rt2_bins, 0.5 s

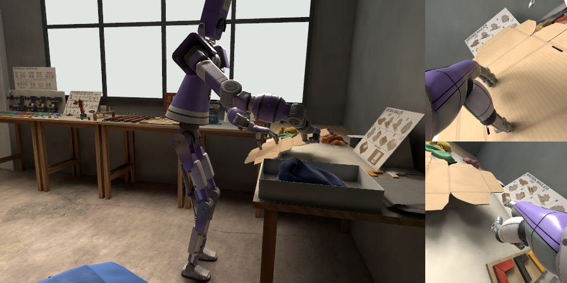R 580 -273 893, 15 21 -97, 59 77 26, 0, tips 32 78 95, 27 144 97, 6 40 64, -10 37 59. L 388 64 829, 43 -2 -90, -90 4 -43, 85, tips 14 3 124, 24 -96 125, 6 -96 125, -10 -40 66. Base. Camera 427 -1576 1165, -22 96 -20, 97 23 2

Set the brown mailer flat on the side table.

0 128 128 128 128 128 128 255 128 128 128 128 128 128 128 128 128 128 128 128 123 128 130 126 88 128 34 129 127 128 128 128 128 128 128 128 128 128 128 128 128 128
